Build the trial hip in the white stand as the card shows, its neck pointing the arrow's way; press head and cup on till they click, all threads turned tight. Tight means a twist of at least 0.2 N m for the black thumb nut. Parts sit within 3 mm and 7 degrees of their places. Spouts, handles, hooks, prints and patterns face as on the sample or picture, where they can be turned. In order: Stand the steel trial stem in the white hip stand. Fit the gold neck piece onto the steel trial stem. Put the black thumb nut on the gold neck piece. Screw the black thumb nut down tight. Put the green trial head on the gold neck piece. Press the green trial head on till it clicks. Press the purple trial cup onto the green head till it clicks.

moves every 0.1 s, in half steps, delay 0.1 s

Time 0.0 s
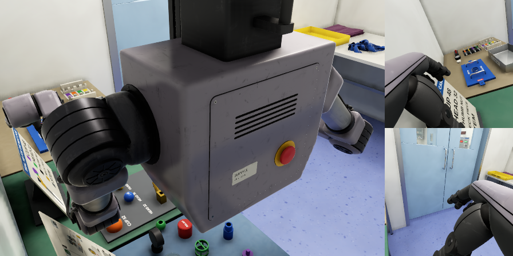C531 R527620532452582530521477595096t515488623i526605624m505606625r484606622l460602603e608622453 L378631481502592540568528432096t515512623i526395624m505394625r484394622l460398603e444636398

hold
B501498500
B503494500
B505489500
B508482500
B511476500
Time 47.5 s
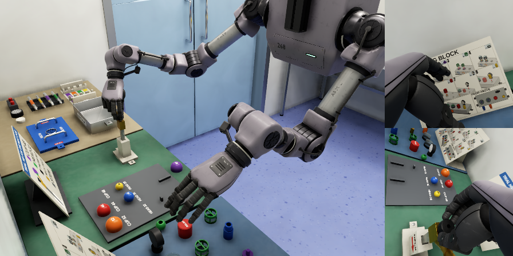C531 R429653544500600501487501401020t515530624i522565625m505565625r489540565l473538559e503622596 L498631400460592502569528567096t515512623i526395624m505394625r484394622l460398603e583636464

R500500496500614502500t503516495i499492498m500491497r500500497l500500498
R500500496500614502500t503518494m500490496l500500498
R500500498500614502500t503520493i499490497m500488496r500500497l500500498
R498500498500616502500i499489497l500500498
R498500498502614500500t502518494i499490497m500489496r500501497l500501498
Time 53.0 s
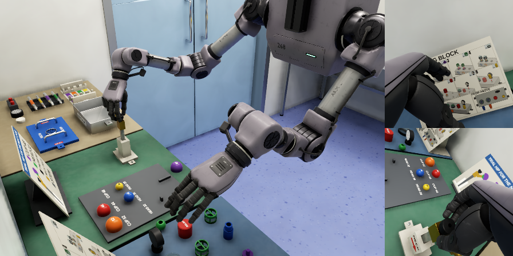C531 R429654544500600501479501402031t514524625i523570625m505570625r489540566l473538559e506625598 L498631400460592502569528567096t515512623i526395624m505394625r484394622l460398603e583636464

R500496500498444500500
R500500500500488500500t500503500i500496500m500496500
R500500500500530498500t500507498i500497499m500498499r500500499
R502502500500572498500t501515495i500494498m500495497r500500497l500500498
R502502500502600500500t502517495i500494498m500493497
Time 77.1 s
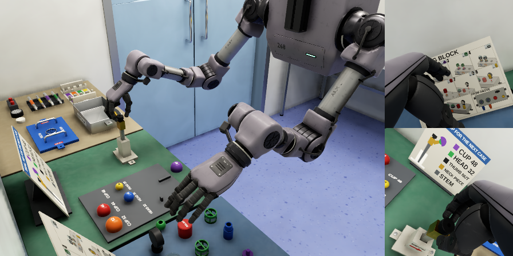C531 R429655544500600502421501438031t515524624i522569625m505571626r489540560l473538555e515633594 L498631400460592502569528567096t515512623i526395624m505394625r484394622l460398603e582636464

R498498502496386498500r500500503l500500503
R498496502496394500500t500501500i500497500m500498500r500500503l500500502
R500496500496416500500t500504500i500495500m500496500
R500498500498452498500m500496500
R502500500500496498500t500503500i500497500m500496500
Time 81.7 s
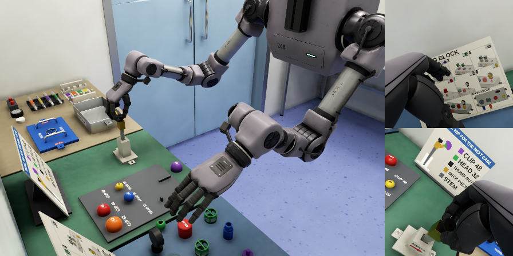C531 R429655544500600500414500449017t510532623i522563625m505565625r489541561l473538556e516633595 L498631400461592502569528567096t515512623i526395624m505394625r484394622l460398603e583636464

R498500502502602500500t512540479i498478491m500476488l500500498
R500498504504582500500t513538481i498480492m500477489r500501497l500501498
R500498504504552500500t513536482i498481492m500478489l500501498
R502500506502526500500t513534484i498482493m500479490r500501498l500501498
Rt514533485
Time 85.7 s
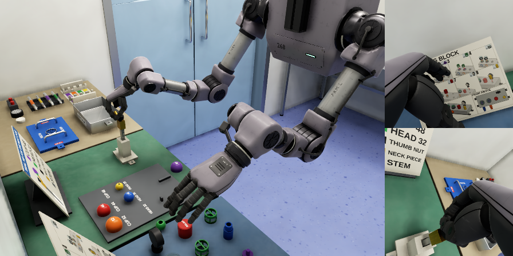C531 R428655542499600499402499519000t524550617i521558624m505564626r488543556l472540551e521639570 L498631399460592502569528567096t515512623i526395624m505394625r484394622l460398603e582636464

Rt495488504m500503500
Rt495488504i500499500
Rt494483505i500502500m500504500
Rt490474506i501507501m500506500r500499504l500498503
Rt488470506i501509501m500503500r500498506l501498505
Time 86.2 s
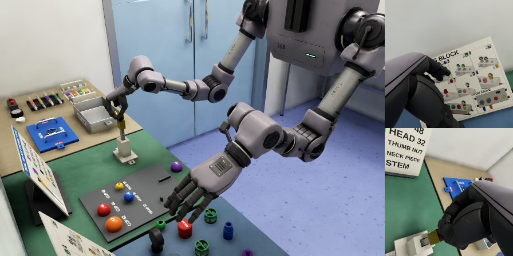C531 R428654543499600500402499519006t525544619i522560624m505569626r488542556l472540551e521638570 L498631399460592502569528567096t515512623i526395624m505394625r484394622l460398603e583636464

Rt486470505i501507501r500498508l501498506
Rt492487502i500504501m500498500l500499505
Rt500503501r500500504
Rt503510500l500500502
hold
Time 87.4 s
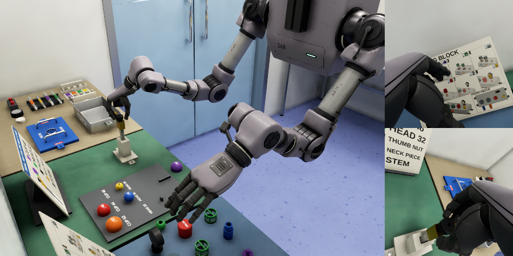C531 R429654544500600500402500519032t515523625i523570625m505570626r489540566l473537559e521639570 L498631400461592502569528567096t515512623i526395624m505394625r484394622l460398603e582636464

R505462476494494498500t500497500i500503500m500503500
R508462458490488496500t500494500i501506500m500506500
R513476435484482495500
R521496421480476493500
R529520419478474493500
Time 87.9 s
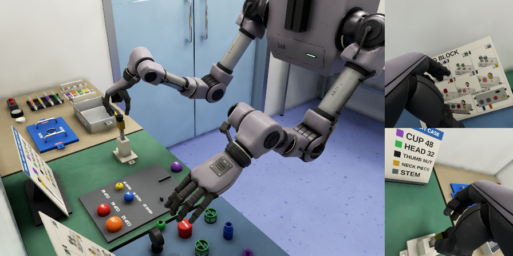C531 R431646534502600492401503510045t515517625i523577625m505577626r489540566l473537559e518637565 L498631400460592502569528567096t515512623i526395624m505394625r484394622l460398603e582636464

R533536419478476493500
R535546421478476493500
R535552419476474493500
R535552421476474495500
R537554420476474493500
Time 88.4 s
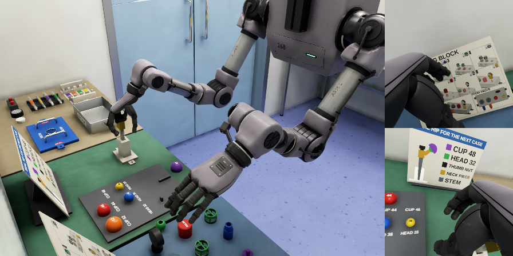C531 R440655512513596474401510486047t515516625i523578625m505578626r489540566l473537559e525639559 L498631400461592502569528567096t515512623i526395624m505394625r484394622l460398603e582636464

R535554421476476493500
R535554419476474493500
R535554421478474493500
R535554421478474493500
R535554419476476495500
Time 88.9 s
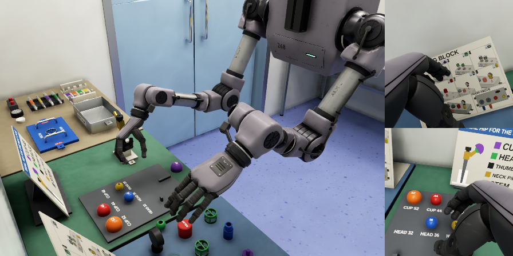C531 R450669490527588460409510461047t515516625i523578625m505578626r489540566l473537559e531641554 L498631400461592502569528567096t515512623i526395624m505394625r484394622l460398603e582636464

R535554419476476495500
R535554419476474493500
R533552421478476493500
R533550423480478495500
R535552423480480495500
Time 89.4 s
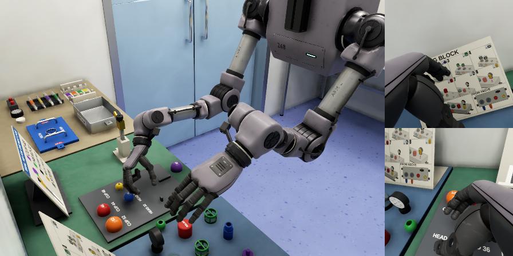C531 R460682468543576451421505439047t515516625i523578625m505578626r489540566l473537559e529637546 L498631400461592502568528567096t515512623i526395624m505394625r484394622l460398603e583636464

R531544431486484497500
R524536445492490498500
R517524463496496500500
R511514478
R506506490500500500500
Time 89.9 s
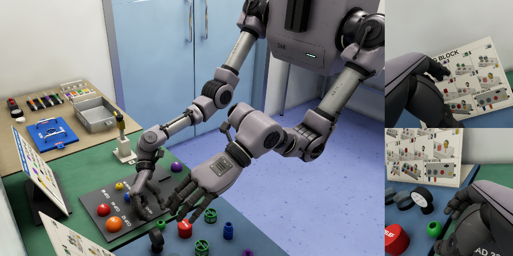C531 R468692452552568449429500429047t515516625i523578625m505578626r489540566l473537559e522629536 L498631400460592502568528567096t515512623i526395624m505394625r484394622l460398603e583636464

hold
hold
hold
R502504498t500502500i500498500m500498500
R504506492t500504500
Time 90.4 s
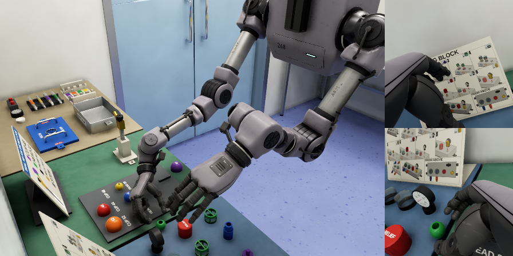C531 R469693450552568449429500429047t515516625i523578625m505578626r489540566l473537559e521628535 L498631400461592502569528567096t515512623i526395624m505394625r484394622l460398603e583636464

R507510486t500505500i500495500m500495500
R511514482t500506499i500498500m500497499
R513516483t501517497i499492499m500492498r500500498l500501498
R514514487t500501500i500499500m500499500r500501500l500501500
R510512492t500496501i500499500r500500501l500500501
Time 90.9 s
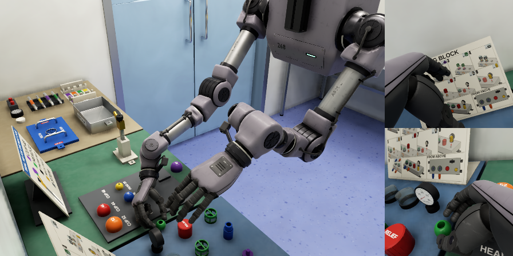C531 R472696447552568448429500429027t516529623i523571625m505571624r489540565l473538558e520625532 L498631400460592502569528567096t515512623i526395624m505394625r484394622l460398603e583636464

R506508494i500502500m500502501r500500501
hold
hold
Rt500503500i500499500m500498500
Rt500507500i500495500m500495500
Ri499492500
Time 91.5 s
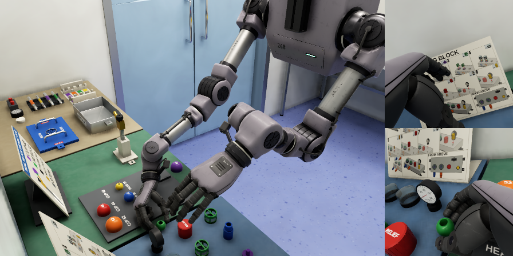C531 R473697446552568448429500429035t515522625i523572625m505572625r489540566l473538560e519623530 L498631400460592502569528567096t515512623i526395624m505394625r484394622l460398603e583636464

Rt500506500m500495500
Rt500500499i500501500m500495500
Rt500503499i500499500m500499500
Rt502522493i499489497m500492496r500500498l500500498
Rt504539483i498480493m500483492r500500497
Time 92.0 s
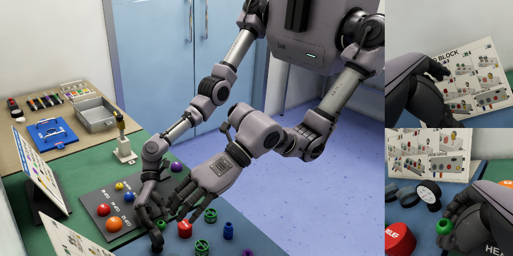C531 R472697446552568448429500429028t515525625i522569625m505567626r489540566l473538560e519623530 L498631400460592502569528567096t515512623i526395624m505394625r484394622l460398603e583636464

Rt507549472i498473489m500476487r500500497l500500497
Rt507548473m500477488r500500497
Rt507546474r500500497l500500498
Rt507544476i498474490m500478489r500500497l500500498
Rt506542478i498476491m500479490r500500497l500500498
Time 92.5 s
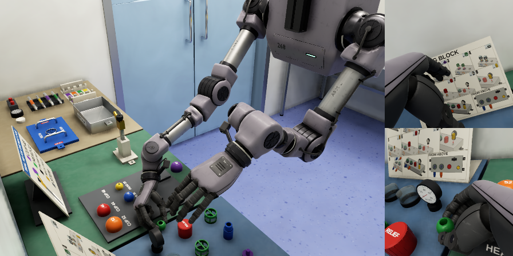C531 R473697446552568449429500429022t515530624i522567625m505566625r489540562l473538556e519623530 L498631400460592502569528567096t515512623i526395624m505394625r484394622l460398603e583636464

Rt506538481i498478492m500481491r500501497l500500498
Rt505536484i498480493m500483492r500501497l500501498
Rt505533486i498481494m500484493l500501498
R500496500t504532487i499482494m500485494r500501498l500501498
R500486502t504531487l500501498
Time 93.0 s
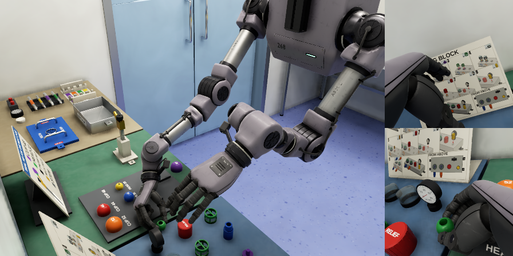C531 R473697446552568449429500429023t515529624i522567625m505566625r488541557l473539553e519623530 L498631400460592502569528567096t515512623i526395624m505394625r484394622l460398603e583636464

R496472508502500504500t504528489i499484495m500487495r500501499
R491462516506500508500t503521493i499488496m500490496r500501499l500501499
R485458531514500511500t503523492i499487496m500489496r500501500l500501499
R478456543521500515500t503528490i499484495m500487495
R472458553525502519500t504533486i498481494m500484493
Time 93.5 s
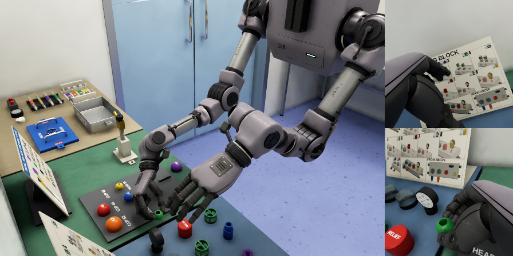C531 R470689451547575454429501429023t515529624i522567625m505566625r488543555l472540551e527631534 L498631400461592502569528567096t515512623i526395624m505394625r484394622l460398603e582636464

R470460557527500523500t505539482i498478493m500482492
R470462559529500523500t505539481
R468460561529500523500t505539482
R468462561529500523500t505537482i498479492
R468462559529500525500t505536484i498480493m500483493
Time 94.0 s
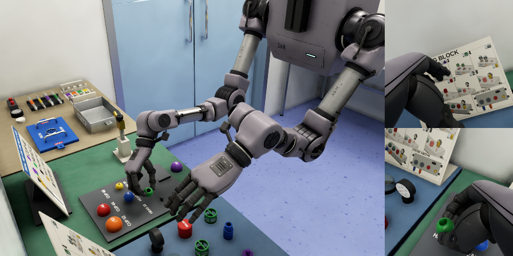C531 R461679467529592474428503431022t515529624i522567625m505566625r488543556l472540550e534635537 L498631400460592502569528567096t515512623i526395624m505394625r484394622l460398603e583636464

R470464559529500525500t504534485i498481493m500484493
R470466559529500523500t504533486m500485493
R470464559531500523500t504532487i499482494m500485494
R468464559531500523500t504531487m500486494
R470466557529500523500i499483494
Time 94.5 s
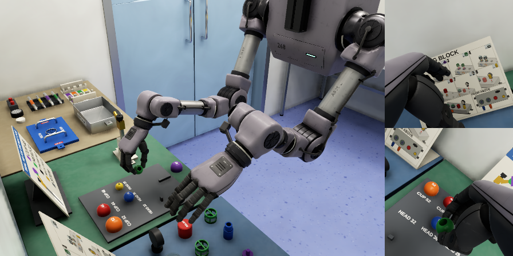C531 R452670484507600499426505433023t515529624i522567625m505566625r488543556l472540550e535636538 L498631400460592502569528567096t515512623i526395624m505394625r484394622l460398603e583636464

R468464559529500525500
R468464559531500525500t504531488
R470466559529500523500t504531487i499482494
R470466559529500523500
R470468559529500523500t504529489i499484495m500487495
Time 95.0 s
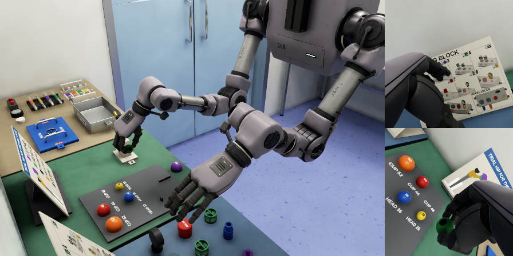C531 R443660501485596525425505434023t515529624i522567625m505566625r488543556l472540550e535637539 L498631400460592502569528567096t515512623i526395624m505394625r484394622l460398603e583636464

R468468559529502523500t503526490i499485495m500488495
R470468559529502523500t503524492i499486496m500489496
R470468561529500525500
R470470559529500523500
R470472559529502523500
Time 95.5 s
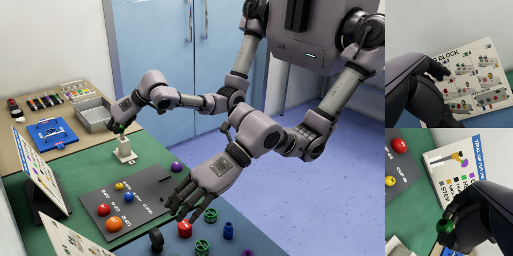C531 R434651518466581548423506436023t515528624i522567625m505566625r488543556l472540550e535638542 L498631400460592502569528567096t515512623i526395624m505394625r484394622l460398603e583636464

R470474559529502523500t503526491
R474484559529500525500t503527490i499485495
R478494555529500525500m500488495
R484504553529502525500t503529489i499484495m500487495
R486510551529502523500t503528489m500488495
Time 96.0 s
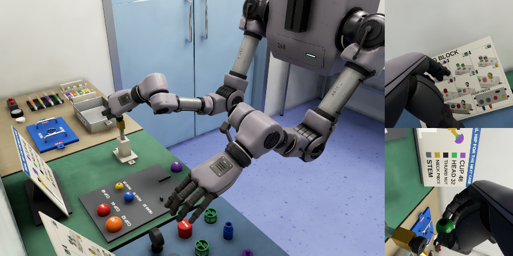C531 R426645534451556567421505439023t515529624i522567625m505566625r488543556l472540550e534641550 L498631400461592502569528567096t515512623i526395624m505394625r484394622l460398603e583636464

R486514551529500523500t503530488m500487494
R486516551529500523500t503528489m500488495
R488516551529502523500
R488514551527500523500
R488514547525500521500
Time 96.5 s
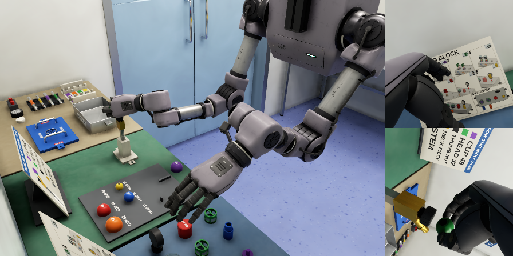C531 R422648548443526578419503441023t515529624i522567625m505566625r488543556l472540550e537644562 L498631400461592502569528567096t515512623i526395624m505394625r484394622l460398603e583636464

R490512538521500519500
R491508528517500513500
R495506518510500508500
hold
R500500502
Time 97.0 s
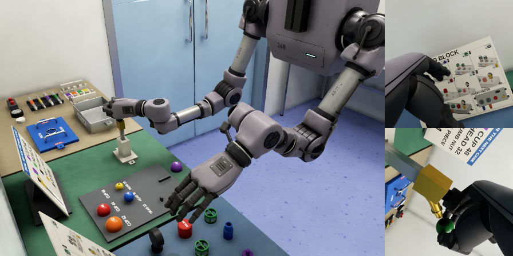C531 R420650556441506581419502441023t515529624i522567625m505566625r488543556l472540550e536645572 L498631400460592502569528567096t515512623i526395624m505394625r484394622l460398603e583636464

hold
hold
R502504496
R504508492
R508514488500502502500
R509518486
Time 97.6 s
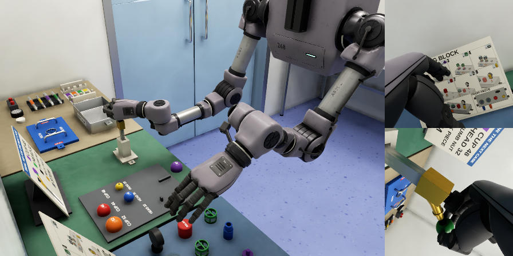C531 R421651555441506581419502441023t515529624i522567625m505566625r488543556l472540550e536645572 L498631400461592502569528567096t515512623i526395624m505394625r484394622l460398603e583636464

R509514486
R509510486
R510510488
R510512490t503530489i499483495m500487495
Rt505533486i499482494m500484493
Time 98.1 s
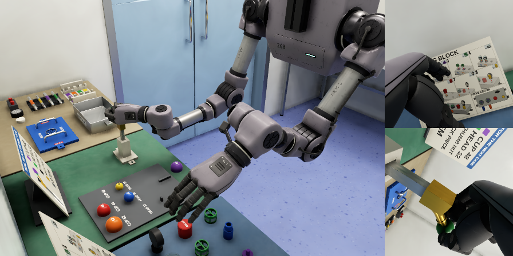C531 R422653552442505581419501442023t514529624i522567625m505566625r488543556l472540550e537645569 L498631400460592502569528567096t515512623i526395624m505394625r484394622l460398603e582636464

R506508496498500498500t506536484i498481493m500483492
R506506496t507536484
R506504498t508535485m500483493
Rt508534486i499482494
hold
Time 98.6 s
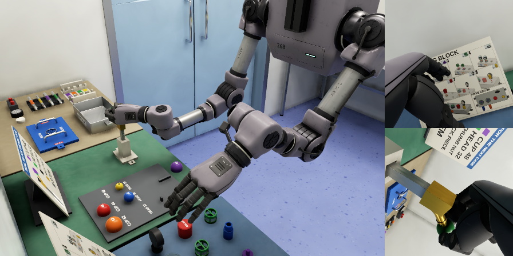C531 R423653552442506581419501442022t513529624i522566625m505566625r488543556l472540550e538645569 L498631400460592502569528567096t515512623i526395624m505394625r484394622l460398603e583636464

R504506496t506532486i499483494m500485493
Rt506531487m500486494
Rt506530488i499484495
R504504498
R504502498
R502502498498498500500
R502500498
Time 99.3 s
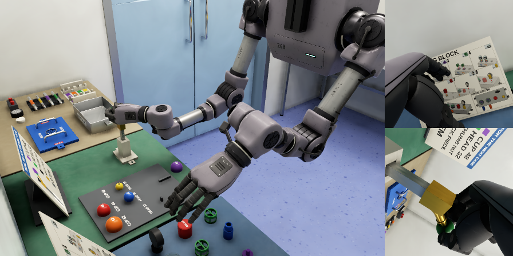C531 R423653552442506581419501442023t514529624i522566625m505566625r488543556l472540550e538645569 L498631400460592502569528567096t515512623i526395624m505394625r484394622l460398603e583636464

R504502498498494502500m500487495
R506504496496492506500
R506506496494492506500
R506506494494492504500
R506506494496494504500
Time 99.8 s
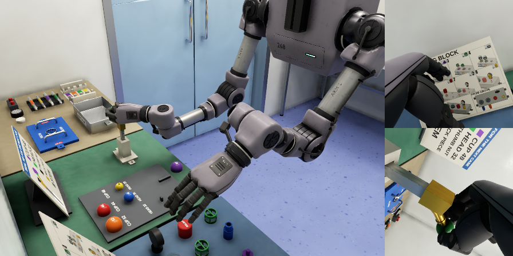C531 R423653552438506578421496438023t515529624i522566625m505566625r488543556l472540550e539646572 L498631400460592502569528567096t515512623i526395624m505394625r484394622l460398603e582636464

R506506496498496502500t506529489
hold
hold
hold
Rt502515496i499492498m500494498
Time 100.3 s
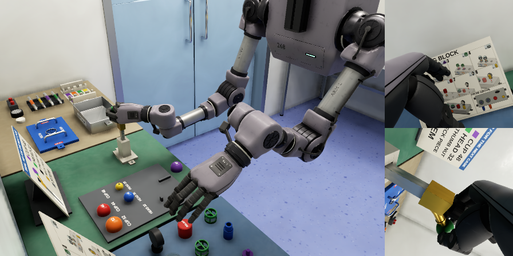C531 R423653552436505577423494436023t515529624i522566625m505566625r488543556l472540550e539646574 L498631400460592502569528567096t515512623i526395624m505394625r484394622l460398603e583636464

Rt499500500i500499500m500499500
Rt500499500i500501500m500501500
hold
R502502500t501499500i500502500m500501500
Ri500502500m500501500
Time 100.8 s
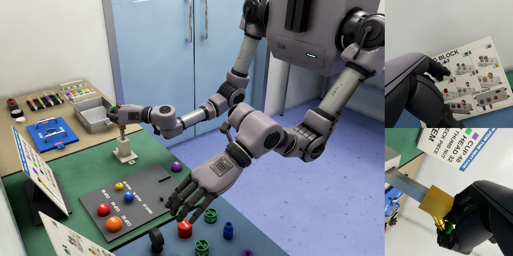C531 R423654551436506576423494436025t515527625i522567625m505567625r488543556l472540550e540646573 L498631400461592502569528567096t515512623i526395624m505394625r484394622l460398603e583636464

Rt500494500i500505500m500505500r500499502l500499502
Rt500494500i501505500m500506500r500499505l501498505
Ri500503500m500504500r500499505l501497505
Rm500501500r500499505l500499505
Rm500499500r500499505l500500504
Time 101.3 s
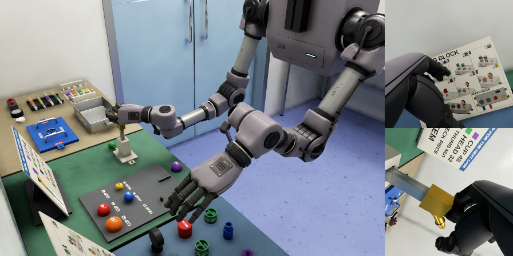C531 R423654551436506576423494436037t515521625i523573625m505573625r488542561l473537555e540646573 L498631400460592502569528567096t515512623i526395624m505394625r484394622l460398603e583636464

Rr500499504l500500503
Rr500499503l500500502
Rt500501500
hold
hold
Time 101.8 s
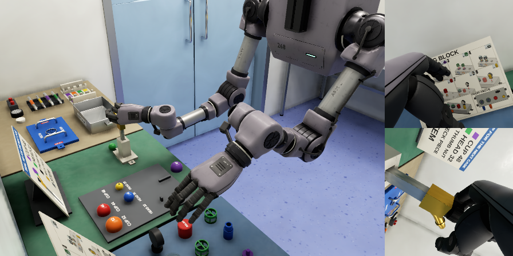C531 R423654551436506576423494436036t515521625i523573625m505572625r489540566l473538559e540646574 L498631400460592502569528567096t515512623i526395624m505394625r484394622l460398603e582636464

hold
hold
hold
hold
hold
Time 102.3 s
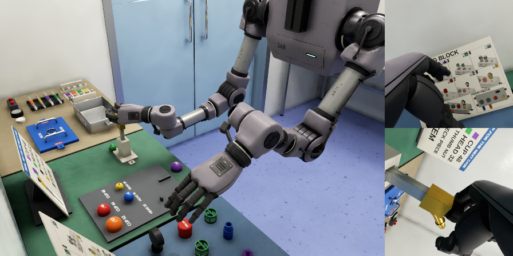C531 R423654551436506576423494436036t515522625i523573625m505572625r489540566l473538559e540646574 L498631400460592502569528567096t515512623i526395624m505394625r484394622l460398603e582636464

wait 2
R502500498
R506500492t500498500i500501500m500501500
R515498481t500496500i500504500m500504500
R525498471t500499500i500501500m500501500
R529496467498498496500t500497500i500503500m500504500
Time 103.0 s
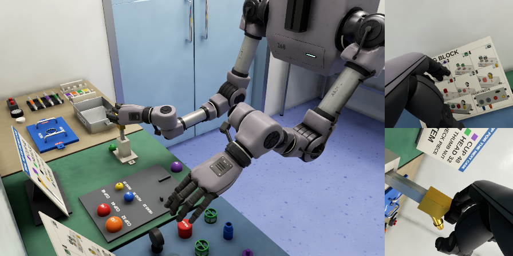C531 R425654550436506576423494436039t515520625i523574625m505574625r489540566l473538559e541646572 L498631400460592502569528567096t515512623i526395624m505394625r484394622l460398603e582636464

R523494469494496492500t500496500i500503500m500504500
R505490486489494486500
R488486504487492480500
R473484521485488475500
R463484529483488473500
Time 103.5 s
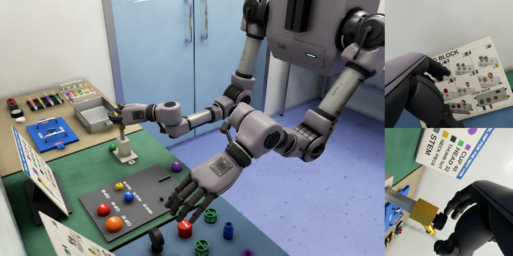C531 R428652545434518573426497433048t515516625i523578625m505578625r489540566l473538559e545647568 L498631400461592502569528567096t515512623i526395624m505394625r484394622l460398603e583636464

R461484534481488471500
R461484534481488471500
R461484534481486469500
R461488532481486469500
R463494531479486469500
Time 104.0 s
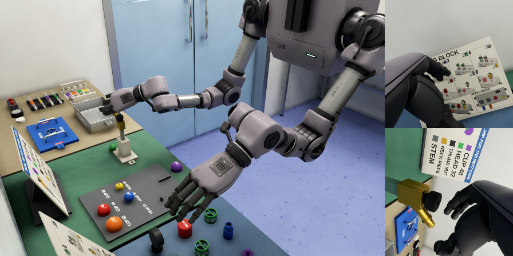C531 R418649553434546560434504425048t515515625i523578625m505579625r489540566l473538559e533644577 L498631400460592502569528567096t515512623i526395624m505394625r484394622l460398603e583636464

R469502533479488469500
R479512537481488469500
R488524539481488471500
R494534540479488471500
R498540540479486469500
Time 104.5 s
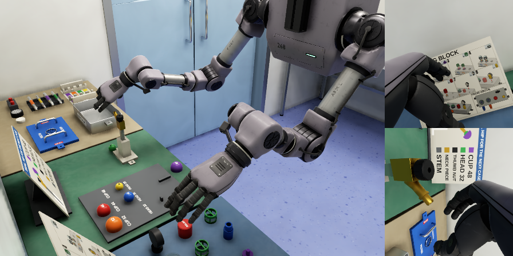C531 R411651561445572542446507416048t515515625i523578625m505579625r489540566l473538559e519635594 L498631400460592502569528567096t515512623i526395624m505394625r484394622l460398603e583636464

R498542542481486469500
R500544540481488471500
R499546532479488471500
R499548518479488471500
R498550494481488471500
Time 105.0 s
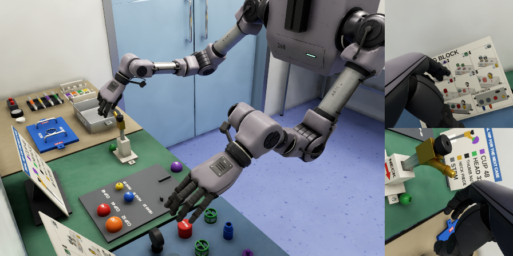C531 R411664571463590522458506409048t515515625i523578625m505579625r489540566l473538559e512624609 L498631400460592502569528567096t515512623i526395624m505394625r484394622l460398603e583636464

R501556468481488471500
R502564446483488473500
R503566436485490479500
R506564440489492482500
R504554456494496488500
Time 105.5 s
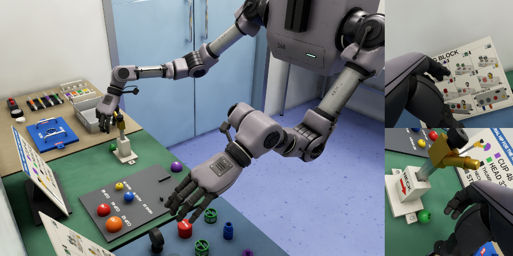C531 R412680562486599504469500405048t515515625i523578625m505579625r489540566l473538559e503623595 L498631400460592502568528567096t515512623i526395624m505394625r484394622l460398603e582636464

R503542474498498494500
R504526488
R502512496500500500500
hold
hold
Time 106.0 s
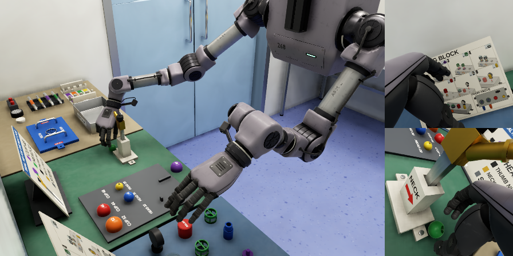C531 R413690555491600501471499404048t515515625i523578625m505579625r489540566l473538559e499621585 L498631400461592502569528567096t515512623i526395624m505394625r484394622l460398603e582636464

hold
R502506500t500502500i500498500m500498500
R502512498t500507499i500497499m500497499
R502520496t502523495i499489498m500490497r500500498l500500498
R502526496t500502500i500498500m500498500r500500501l500500501
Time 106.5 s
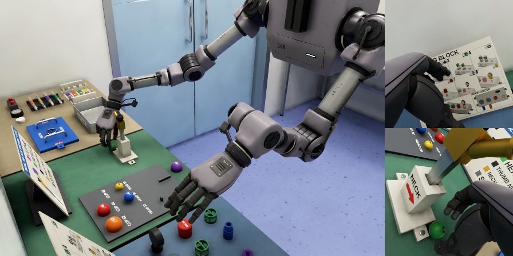C531 R413691554491600501471498404044t515518624i523576625m505577625r489540566l473538559e499621584 L498631400460592502569528567096t515512623i526395624m505394625r484394622l460398603e582636464

R500528498t500499501m500500501r500500501l500500501
R498524500t499492502i500502501m500501502r500500501l500500501
R498516500
R500512500t500498500
hold
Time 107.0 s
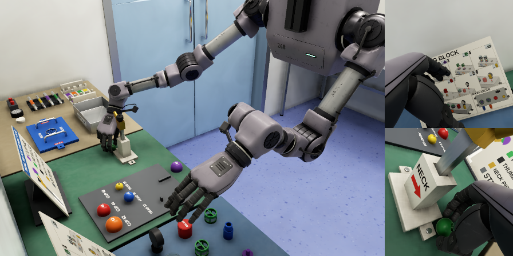C531 R413697554491600501471498404036t515522624i523573625m505573625r489540566l473538560e496619579 L498631400460592502569528567096t515512623i526395624m505394625r484394622l460398603e583636464

hold
R500500500
Rt500503500m500496500
Rt500507500m500492500
Rt500510500m500494500
Rt500504500m500494500
